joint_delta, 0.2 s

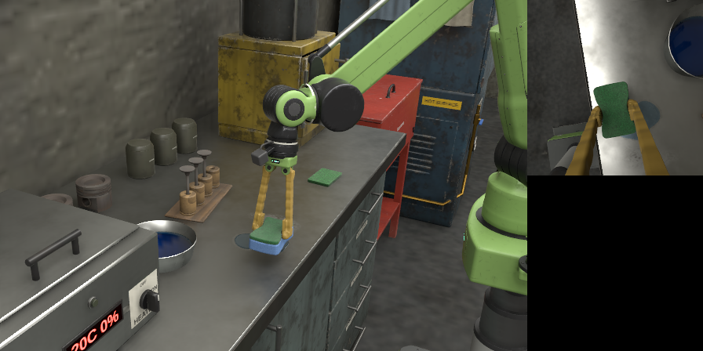R joints -46 23 127 7 83 -47, 507 518 70, -1 18 -98, 100 4 0, 48. Torso joints 197. Camera 88 1465 641, 39 -83 -40, -90 -44 3

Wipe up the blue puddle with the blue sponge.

R507499511500501493499
